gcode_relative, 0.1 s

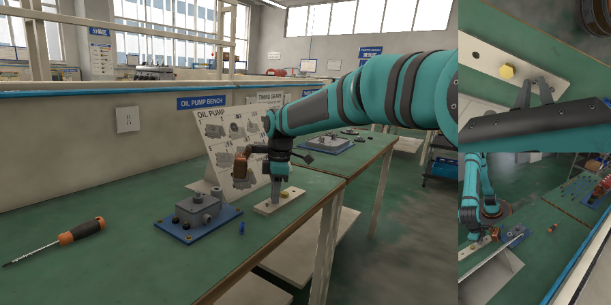R 592 -505 28, 0 0 -100, -52 85 0, 17. Camera 289 212 390, 53 -80 -28, -83 -56 4

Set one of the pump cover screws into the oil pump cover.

G91 G1 X0.0 Y0.0 Z0.0 A0.0 B0.0 C0.0 S0.1
